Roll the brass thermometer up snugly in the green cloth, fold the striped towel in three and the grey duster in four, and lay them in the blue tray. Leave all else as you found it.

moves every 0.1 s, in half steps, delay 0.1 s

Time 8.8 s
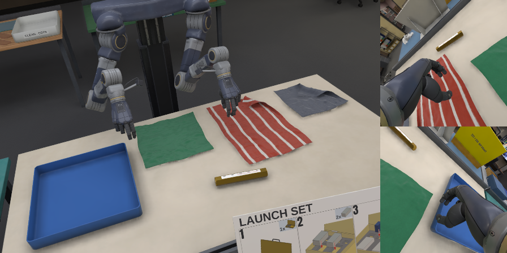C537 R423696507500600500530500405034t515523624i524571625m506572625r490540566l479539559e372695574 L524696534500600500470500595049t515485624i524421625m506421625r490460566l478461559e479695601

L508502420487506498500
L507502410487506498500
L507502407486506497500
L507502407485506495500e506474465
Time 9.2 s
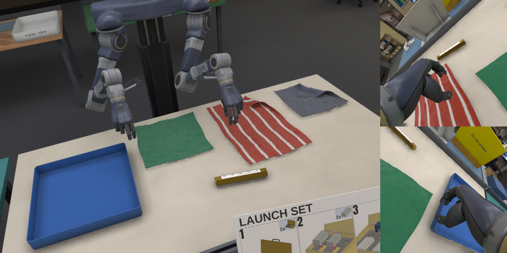C537 R423696507500600500530500405034t515523624i524571625m506572625r490540566l479539559e372695574 L526697517501600493474507596049t515485624i524421625m506421625r490460566l478461559e480691595

L507502407486506497500
L507502407485506498500
L508502406483506496500
L507502404483506496500
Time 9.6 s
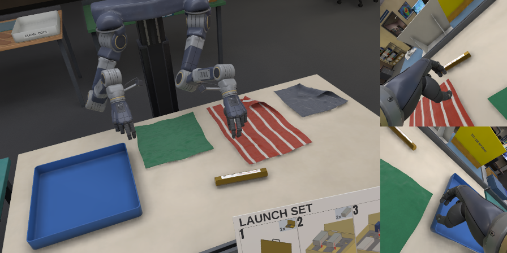C537 R423696507500600500530500405034t515523624i524571625m506572625r490540566l479539559e372695574 L527698495503599483479517596049t515485624i524421625m506421625r490460566l478461559e483685587

L507504407483506496500
L507506407485506495500
L507516410486506497500
L506528418486506497500e535462468
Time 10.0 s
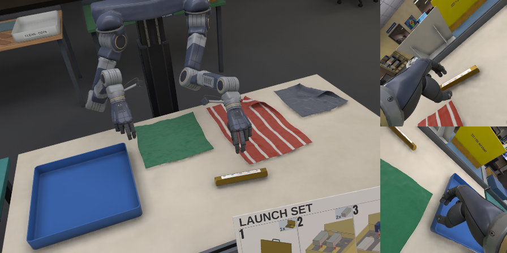C537 R423696507500600500530500405034t515523624i524571625m506572625r490540566l479539559e372695574 L528699474505596473484528595049t515485624i524421625m506421625r490460566l478461559e489678578

L505548449490502498500
L502558482494500500500
L501538499
L501512504
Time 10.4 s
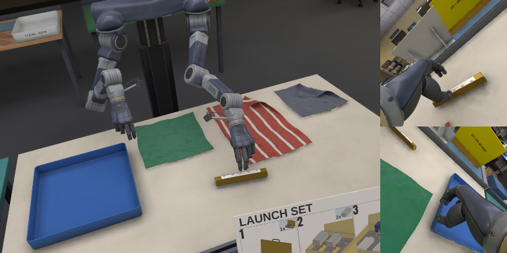C537 R423696507500600500530500405034t515523624i524571625m506572625r490540566l479539559e372695574 L529709461505594467487533593049t515485624i524421625m506421625r490460566l478461559e495674574

L501500504
hold
hold
hold
hold
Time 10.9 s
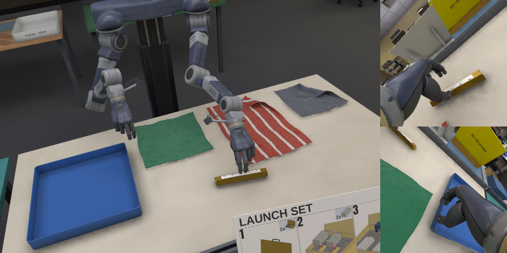C537 R423696507500600500530500405034t515523624i524571625m506572625r490540566l479539559e372695574 L529710461505594466487534593049t515485624i524421625m506421625r490460566l478461559e495675575

L501496504
hold
hold
hold
L501522499
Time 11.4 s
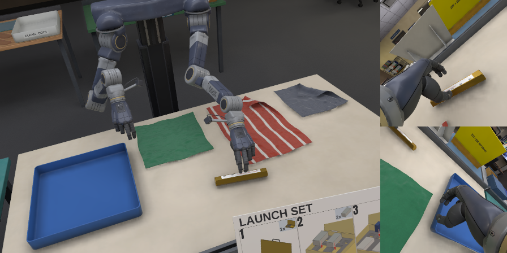C537 R423696507500600500530500405034t515523624i524571625m506572625r490540566l479539559e372695574 L529710461505594466487534593049t515485624i524421625m506421625r490460566l478461559e495675575

L503542494
L504544496
L503532500
L503518503
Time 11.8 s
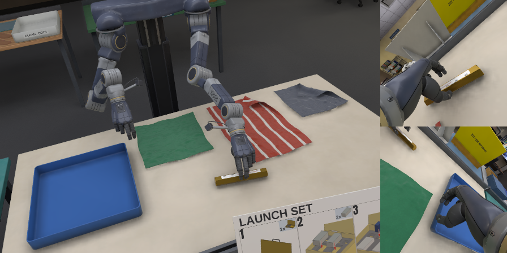C537 R423696507500600500530500405034t515523624i524571625m506572625r490540566l479539559e372695574 L529718460505594466487534593049t515485624i524421625m506421625r490460566l478461559e498675575

L500504503
hold
hold
hold
L500502503
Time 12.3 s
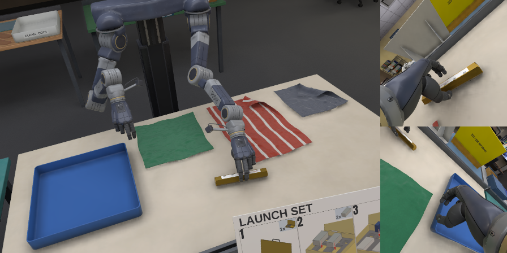C537 R423696507500600500530500405034t515523624i524571625m506572625r490540566l479539559e372695574 L529720460505594466487534593049t515485624i524421625m506421625r490460566l478461559e499675575

L500506503
L501508504
L501508504
L501508504
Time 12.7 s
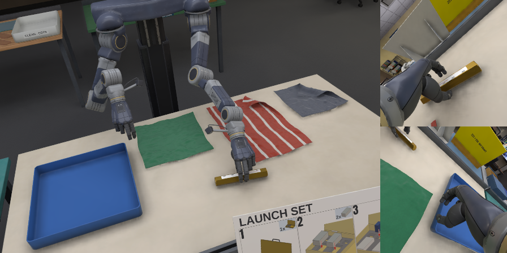C537 R423696507500600500530500405034t515523624i524571625m506572625r490540566l479539559e372695574 L529721460505594466487534593049t515485624i524421625m506421625r490460566l478461559e499675575

L500508503
L500512503
L501498501t500501500
hold
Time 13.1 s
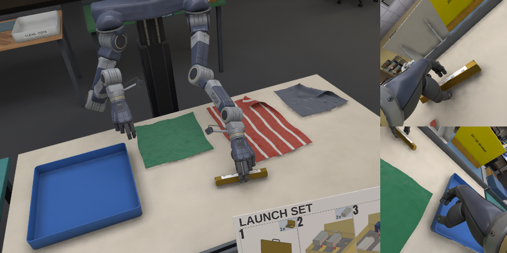C537 R423696508500600500530500405034t515523624i524571625m506572625r490540566l479539559e372695574 L529722460505594466487534593049t515484624i524421625m506421625r490460566l478461559e499675575

L501498501
hold
hold
hold
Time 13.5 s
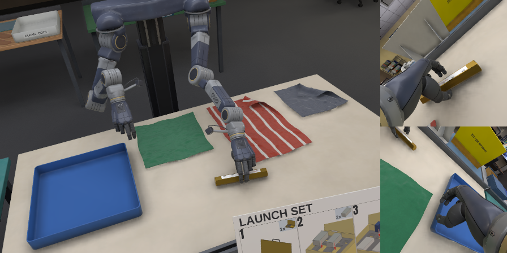C537 R423696507500600500530500405034t515523624i524571625m506572625r490540566l479539559e372695574 L529722460505594466487534593050t515485624i524421625m506421625r490460566l478461559e499675575

L500500503t500495500i500505500m500505500
hold
L500500506i500505500m500505500
Lt500496500i500505500m501505500
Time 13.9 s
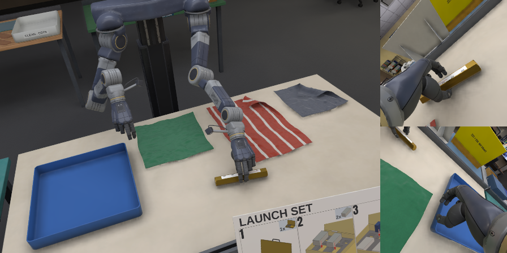C537 R423696507500600500530500405034t515523624i524571625m506572625r490540566l479539559e372695574 L529722460505594466487534593042t515482624i524425625m506425625r490460566l478461559e499675575

L501500504t500496500i500505500m501505500
L501500504i500505500m500505500
Lt500496500i500505500m500505500
L500500506t500496500i500505500m500505500
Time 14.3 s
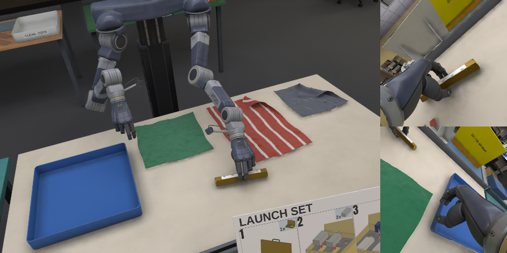C537 R423696507500600500530500405034t515523624i524571625m506572625r490540566l479539559e372695574 L529722461505594466487534593032t515478624i524431625m506431625r490460566l478461559e499676575

Lt500496500i500505500m500505500
Li500502499m500502499
Lt501488497i499505498m500504498r500500498l501500498
Lt501480495i499508498m499507497r500500497
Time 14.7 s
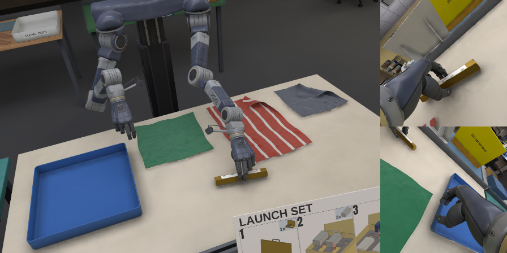C537 R423696507500600500530500405034t515523624i524571625m506572625r490540566l479539559e372695574 L529722461505594466487534593029t515477625i524433625m507433626r490460566l478461559e499676576

Lt502479494i499509497m499509496l501499497
Li499511497m499510496r500500497
L501496501i498511497m500511496r500500497l501500498
L501480501m500510497l500500498
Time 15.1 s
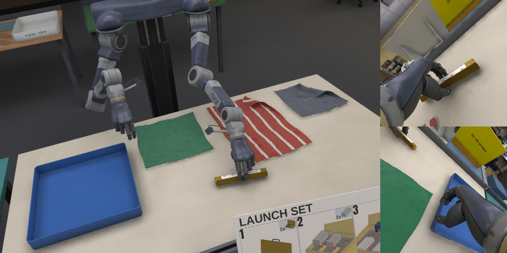C537 R423696507500600500530500405034t515523624i524571625m506572625r490540566l479539559e372695574 L529722461505594466487534593027t515475624i524433625m506433625r490460563l479460556e499676576

L501460501r500500497l500500498
L500436503
L500422503r500499497l500499498
L501422501
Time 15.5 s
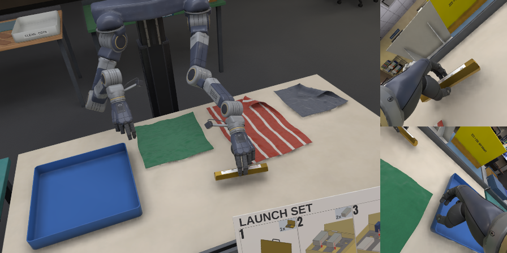C537 R423696507500600500530500405034t515523624i524571625m506572625r490540566l479539559e372695574 L529713461505594466487534593026t515475624i523434625m506434625r490460560l479460554e497676575

L501436501
L503464503r500499498l500499498
hold
L500498503
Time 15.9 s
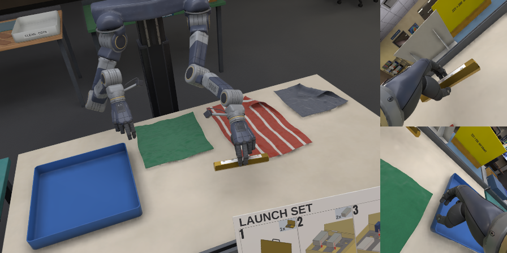C537 R423696507500600500530500405034t515523624i524571625m506572625r490540566l479539559e372695574 L529702461505594466487534593026t515475624i523434625m506434625r490459557l478459552e495673574

Lr499499499
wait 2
R501498504 L482496528500498500500
L460494554500496500500e449540536
R501498507500502500500 L443494571500496500500e438550551
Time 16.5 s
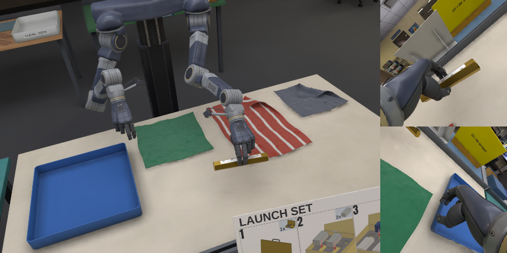C537 R423696507500600500530500405034t515523624i524571625m506572625r490540566l479539559e372695574 L528702463505594466486534593026t515475624i523434625m506434625r490458556l478458551e493675575

R501498507 L439494578500494500500e442552558
R503498506 L437496579500494500500e449548566
R503498506 L437496579500496500500e456544568
R503498506500502500500 L437496582501496501500
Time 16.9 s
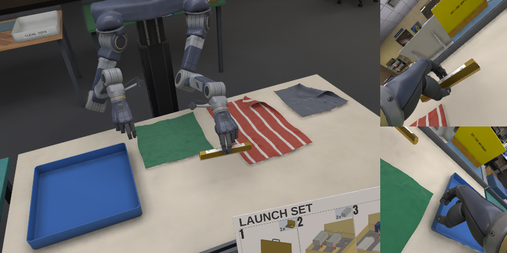C537 R423696508500600500529500404034t515523624i524571625m506572625r490540566l479539559e372695574 L515701479507594466482535592026t515475624i523434625m506434625r490458556l478458551e481686589

R503498506 L437496582501494501500
R503498506 L436494581500494500500
R503498506 L436494581500494500500
R503498506499502501500 L436496581503496500500
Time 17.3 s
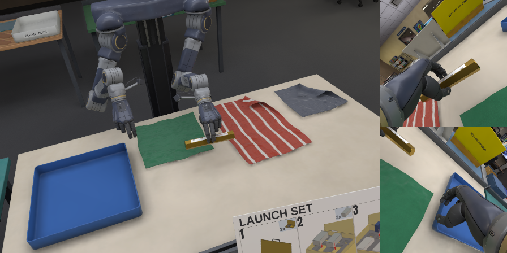C537 R423696509500600501528500404034t515523624i524571625m506572625r490540566l479539559e372695574 L501701496508594466479535591026t515475624i523434625m506434625r490458556l478458551e474696605

R504498504 L440496580503496500500t500480494r500499500
R505498506 L445496573501496501500e503518560
R503498506 L455496560501496501500e504512548
L473496536
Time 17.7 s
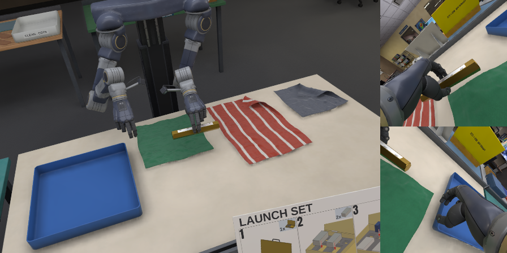C537 R424696510500600500527500404034t515523624i524571625m506572625r490540566l479539559e373695574 L488700512509594466476535591026t515475624i523434625m506434625r490457556l478458551e475701620

L491498514
hold
hold
B499499500
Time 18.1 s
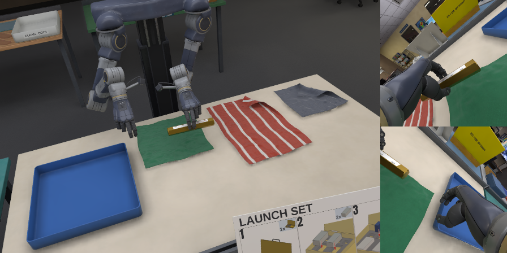C537 R424696510500600500527500404034t515523624i524571625m506572625r490540566l479539559e373695575 L484700517509594467475534591026t514475624i523434625m506434625r490457556l478458551e476702624

B493493500
Lt502480495m499510496 B483483501
R494498505499502499500 B473472501
B468466501
